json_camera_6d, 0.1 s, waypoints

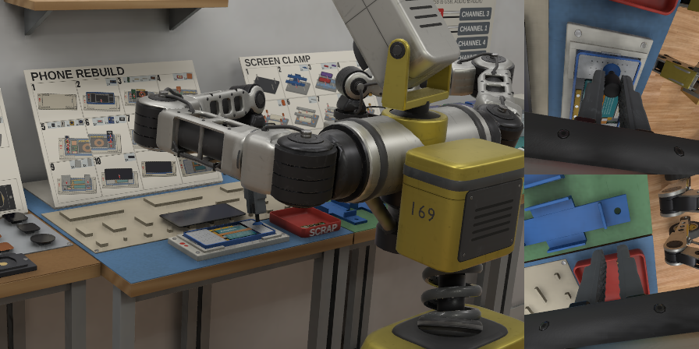R 171 17 1804, -6 96 28, 60 26 -76, 14. L -11 64 1702, 10 99 10, 60 2 -80, 16. Base. Camera 602, 6 -96 -28
{"right": {"position": [0.171, 0.017, 1.804], "rotation": [0.799, -0.124, 0.589, 0.599, 0.257, -0.758], "gripper": 0.014}, "left": {"position": [-0.011, 0.064, 1.702], "rotation": [0.795, -0.137, 0.591, 0.599, 0.023, -0.801], "gripper": 0.016}, "base": [0.000, 0.000, 0.000]}

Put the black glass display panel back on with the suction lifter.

{"right": {"position": [0.171, 0.016, 1.804], "rotation": [0.797, -0.109, 0.594, 0.600, 0.257, -0.758], "gripper": 0.014}, "left": {"position": [-0.011, 0.061, 1.701], "rotation": [0.795, -0.137, 0.591, 0.599, 0.024, -0.801], "gripper": 0.000}, "base": [-0.001, 0.000, 0.000]}
